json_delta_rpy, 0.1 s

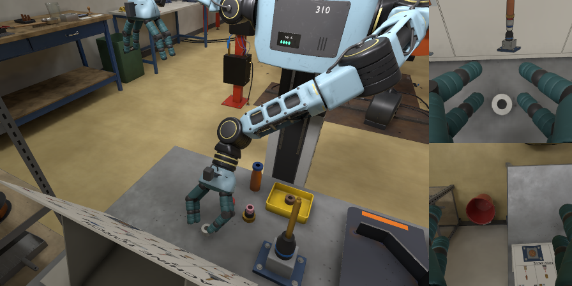R 365 -372 347, 0 0 -100, 0 100 0, 112, tips 19 -66 131, 19 66 131, -19 66 131, -19 -66 131. L 605 -60 56, 70 0 -71, 0 -100 0, 35, tips 18 26 131, 19 -26 131, -19 -26 131, -19 26 131. Base. Camera 914 136 554, -71 -39 -59, -48 88 0

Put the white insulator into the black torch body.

{"left": {"rotation": {"roll": 0.0, "pitch": 0.1, "yaw": -0.1}, "grip": 0.32}}
